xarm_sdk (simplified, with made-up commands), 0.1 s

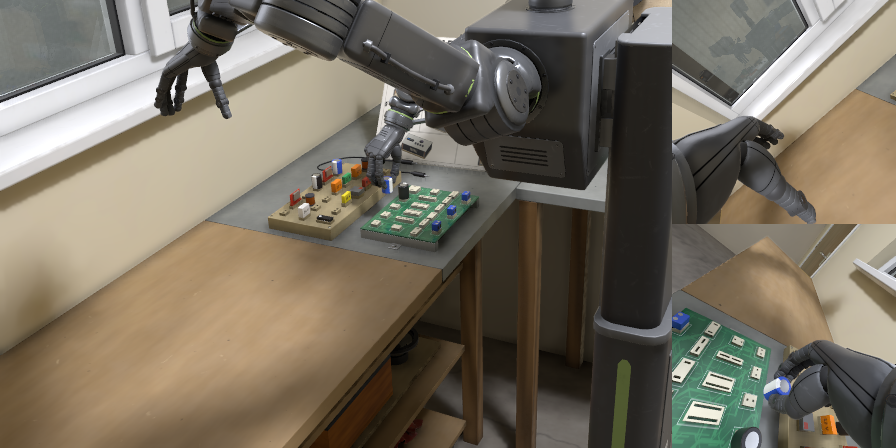R 471 -247 88, 0 -1 -100, 36 93 -1, 17, tips 13 25 104, 20 54 105, 6 54 105, -9 36 47, -18 35 43. L 502 266 416, 0 0 -100, -100 0 0, 81, tips 13 10 103, 18 -89 104, 3 -90 105, -11 -90 102, -24 -88 86. Base. Camera -308 1170 796, 49 -75 -44, -86 -51 -9
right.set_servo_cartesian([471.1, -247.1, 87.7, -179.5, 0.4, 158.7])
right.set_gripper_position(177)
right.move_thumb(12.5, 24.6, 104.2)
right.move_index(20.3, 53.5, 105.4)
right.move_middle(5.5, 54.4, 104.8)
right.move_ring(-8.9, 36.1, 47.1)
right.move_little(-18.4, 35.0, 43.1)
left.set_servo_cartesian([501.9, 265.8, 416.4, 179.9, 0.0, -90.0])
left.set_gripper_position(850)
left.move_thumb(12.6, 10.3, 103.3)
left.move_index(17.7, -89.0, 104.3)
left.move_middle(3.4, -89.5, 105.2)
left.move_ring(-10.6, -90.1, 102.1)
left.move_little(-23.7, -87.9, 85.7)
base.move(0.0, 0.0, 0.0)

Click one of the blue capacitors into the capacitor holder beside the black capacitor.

right.set_servo_cartesian([459.3, -253.5, 65.9, -180.1, -0.1, 164.7])
right.set_gripper_position(21)
right.move_thumb(13.4, 34.3, 102.3)
right.move_index(19.7, 48.1, 103.5)
right.move_middle(5.4, 49.7, 103.2)
right.move_ring(-9.1, 36.3, 46.8)
right.move_little(-17.9, 34.3, 43.2)
left.set_servo_cartesian([502.3, 266.0, 416.2, 179.9, -0.1, -89.9])
base.move(0.0, 0.1, 0.0)
